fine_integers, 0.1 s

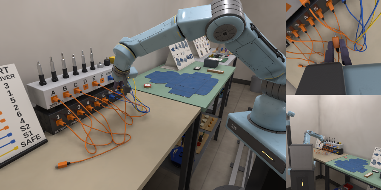R 678 -231 1029, 20 -46 -87, -91 -40 1, 15. Base. Camera 733 525 1325, -20 -89 -41, -98 22 1
67798,-23114,102862,23366,-15194,6184,1463,0,0,0

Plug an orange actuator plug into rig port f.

68761,-26656,102659,24744,-13486,6522,0,-8,-4,3
